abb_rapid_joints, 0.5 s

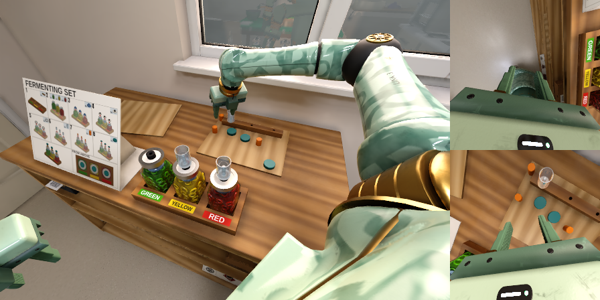R joints 114 62 -113 95 101 -79 78, 571 -408 154, 34 -12 -93, -33 -94 -1, 54. L joints 125 39 -115 130 114 -85 118, 403 149 168, 17 2 -98, 9 -100 0, 40. Torso joints 301. Base. Head -40 45. Camera 143 -52 519, 54 -45 -71, -64 -77 0
T_ROB_R: MoveAbsJ [114.2,62.1,-113.1,95.0,101.5,-79.2,77.8], vmax, fine, tool0;
T_ROB_R: g_MoveTo 54.3;
T_ROB_L: MoveAbsJ [124.5,38.8,-115.3,129.9,114.4,-84.7,118.1], vmax, fine, tool0;
T_ROB_L: g_MoveTo 40.3;
Set_torso [301.0];
Set_base [0.0,0.0,0.0];
Set_head [-40.0,45.1];

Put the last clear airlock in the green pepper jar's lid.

T_ROB_R: MoveAbsJ [106.4,61.6,-112.1,76.5,98.9,-62.7,52.6], vmax, fine, tool0;
T_ROB_L: MoveAbsJ [124.6,38.7,-115.3,129.9,114.5,-84.7,118.1], vmax, fine, tool0;
Set_base [0.2,0.0,0.0];
